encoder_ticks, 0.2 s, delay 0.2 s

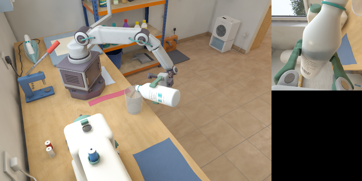R joints -7 82 62 -75 104 70, 457 -148 196, -23 -97 4, 23 -10 -97, 77. Camera 547 -769 768, -21 72 -67, 96 28 0
1968,2979,2758,1199,3230,2847,77

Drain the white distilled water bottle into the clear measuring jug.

1966,2963,2786,1200,3235,2899,67
